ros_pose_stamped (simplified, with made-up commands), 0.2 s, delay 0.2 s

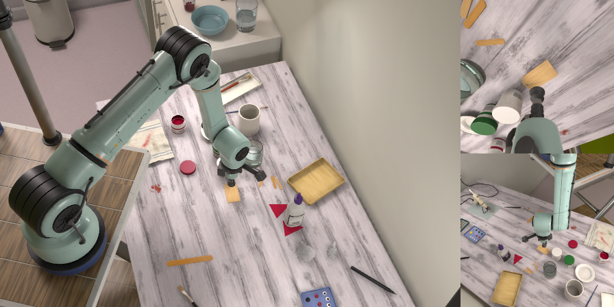R 566 328 46, 0 0 -100, 0 -100 0, 40. Camera 718 -503 1403, -11 57 -82, 98 21 2
pose: {position: {x: 0.5657, y: 0.3280, z: 0.0461}, orientation: {x: 1.000, y: 0.000, z: -0.001, w: 0.002}}
gripper: {position: 0.0400}

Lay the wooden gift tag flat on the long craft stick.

pose: {position: {x: 0.5648, y: 0.3278, z: 0.0433}, orientation: {x: 1.000, y: 0.000, z: -0.001, w: 0.000}}
